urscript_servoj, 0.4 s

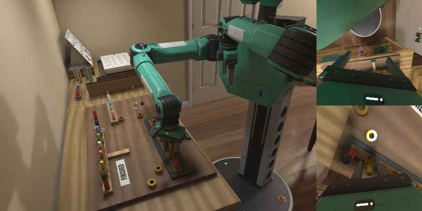R joints 96 21 -105 95 -86 77 52, 582 -37 79, 0 0 -100, 36 -93 0, 39. L joints 113 7 -76 129 119 -88 82, 247 -37 294, -1 0 -100, 67 74 -1, 110. Torso joints 622. Base. Camera 1006 483 678, -51 -70 -50, -78 62 -8
servoj([1.6688, 0.3624, -1.8340, 1.6497, -1.5023, 1.3368, 0.9033]) # right
rq_move(166) # right
servoj([1.9759, 0.1279, -1.3221, 2.2439, 2.0713, -1.5364, 1.4279]) # left
rq_move(0) # left
set_torso([0.622])
set_base([0.000, 0.000, 0.0000])

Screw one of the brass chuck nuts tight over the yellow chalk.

servoj([1.6489, 0.3699, -1.8057, 1.6510, -1.5186, 1.3568, -0.0722]) # right
